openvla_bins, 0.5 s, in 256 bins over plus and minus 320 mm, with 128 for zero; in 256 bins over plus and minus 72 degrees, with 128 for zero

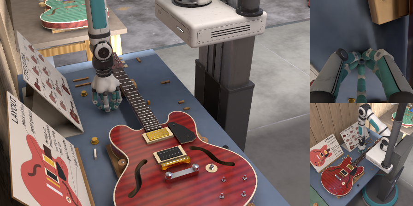R -183 14 1388, 3 83 56, 63 42 -65, 18, tips 0 -15 146, 15 -5 146, 10 14 146, -10 14 146, -16 -5 146. Base. Camera 802, -3 -83 -56

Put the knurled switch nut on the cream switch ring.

136 110 104 128 116 120 5 128 128 128 128 128 128 128 128 128 128 128 128 128 128 128 128 128 128
